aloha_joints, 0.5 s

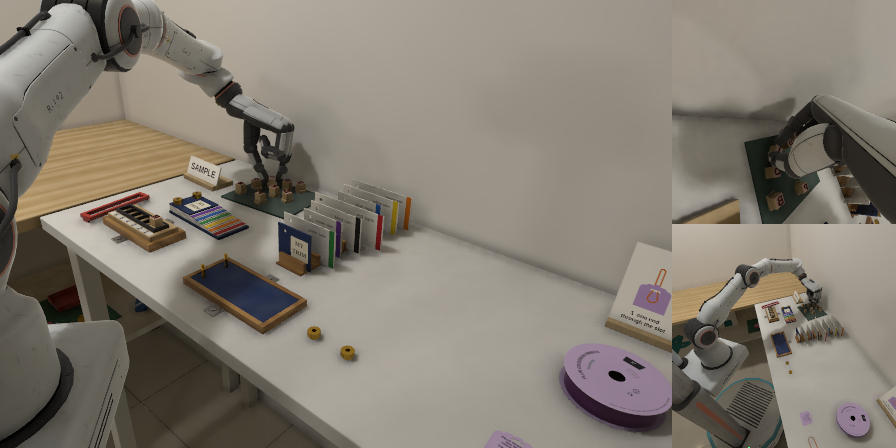R joints 14 62 47 -69 89 59, 747 -323 35, -18 -5 -98, 0 -100 5, 0, tips 30 49 177, 31 82 180, 8 57 91, -14 53 84, -30 53 77. Torso joints 523. Base. Camera -332 -272 444, 88 -17 -44, -17 -98 4
[0.244, 1.081, 0.816, -1.203, 1.558, 1.036, 0.00, 0.030, 0.049, 0.177, 0.031, 0.082, 0.180, 0.008, 0.057, 0.091, -0.014, 0.053, 0.084, -0.030, 0.053, 0.077, 0.523, 0.000, 0.000, 0.000]

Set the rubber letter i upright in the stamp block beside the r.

[0.244, 1.066, 0.813, -1.206, 1.575, 1.017, 0.00, 0.031, 0.054, 0.175, 0.030, 0.077, 0.179, 0.008, 0.057, 0.091, -0.014, 0.053, 0.083, -0.029, 0.053, 0.077, 0.523, 0.000, 0.000, 0.000]
